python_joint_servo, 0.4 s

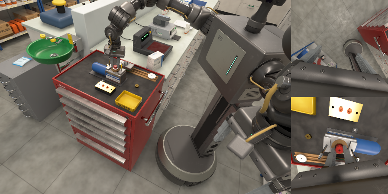R joints 111 20 -127 79 -65 25 -109, 615 -246 999, 0 0 -100, 97 -24 0, 23. L joints -13 141 19 99 -78 48 120, 420 478 1256, 0 0 -100, 0 -100 0, 110. Torso joints 754. Camera 664 564 1576, -22 -66 -72, -97 21 10
right.servo_j([1.942, 0.352, -2.216, 1.371, -1.137, 0.439, -1.894])
right.gripper.move(0.023)
left.servo_j([-0.229, 2.458, 0.333, 1.733, -1.368, 0.838, 2.087])
left.gripper.move(0.110)
torso.move(0.754)

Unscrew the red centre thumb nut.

right.servo_j([1.960, 0.337, -2.263, 1.381, -1.089, 0.459, -2.569])
right.gripper.move(0.034)
left.servo_j([-0.230, 2.459, 0.333, 1.731, -1.368, 0.838, 2.085])
